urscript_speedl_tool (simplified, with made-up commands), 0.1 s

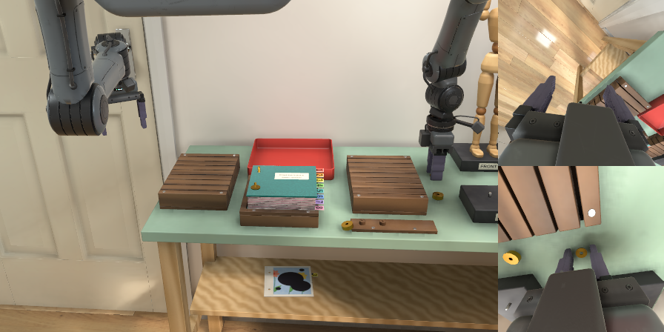R 464 587 1167, 1 100 0, 11 0 99, 34. L -352 452 1235, 0 100 0, 92 0 39, 94. Base. Camera 599, -2 43 90, 100 4 0

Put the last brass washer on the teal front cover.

right: speedl(in_tool([0.000, 0.000, 0.000, 0.00, 0.00, 0.00]), a=5)
right: rq_move(254)
left: speedl(in_tool([0.000, 0.000, 0.000, 0.00, 0.00, 0.00]), a=5)
left: rq_move(0)
set_base([0.000, 0.000, 0.00])
